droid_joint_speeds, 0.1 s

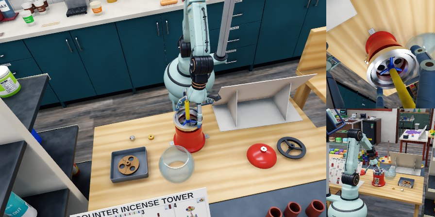R joints 8 1 122 -12 40 62, 374 -91 165, 9 -18 -98, 49 -85 20, 142, tips 0 -112 126, 72 39 145, -72 39 145. Torso joints 143. Base. Camera 1082 -255 939, -71 3 -70, 16 98 -12

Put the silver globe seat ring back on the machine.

[0.01, 0.09, 0.04, -0.04, -0.13, 0.04, 0.00, 0.000, 0.000, 0.000, 0.000, 0.000, 0.000, 0.000, 0.000, 0.000, 0.000, 0.000, 0.000, 0.00]
